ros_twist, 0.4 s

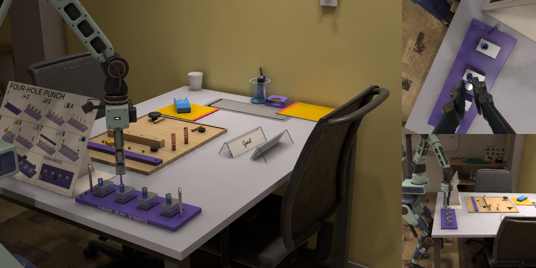R 314 -262 124, -2 0 -100, 69 73 -1, 14. Base. Camera -712 -1403 762, 72 60 -34, 63 -78 -2

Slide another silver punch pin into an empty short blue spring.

twist: {linear: {x: 0.001, y: 0.001, z: -0.024}, angular: {x: 0.00, y: 0.00, z: 0.00}}
gripper: {position: 0.008}
cmd_vel: {linear: {x: 0.000, y: 0.000}, angular: {z: 0.000}}
